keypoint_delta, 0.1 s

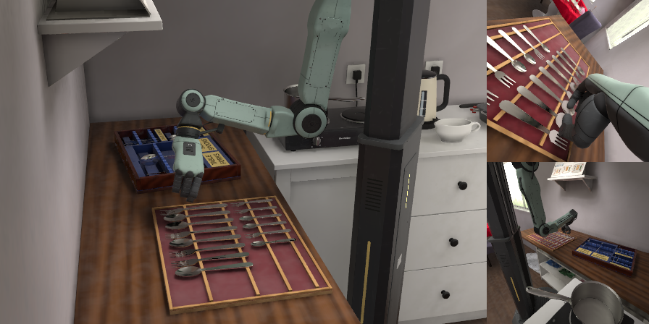R -155 739 1498, -21 98 3, 17 6 -98, 5, tips 22 39 129, 24 74 131, 8 53 90, -14 48 79. Base. Camera 813, 0 39 92, 100 0 0

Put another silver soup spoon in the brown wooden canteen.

R514501450501500503503500494t500500500i500500500m500500500r500500500 B500500500
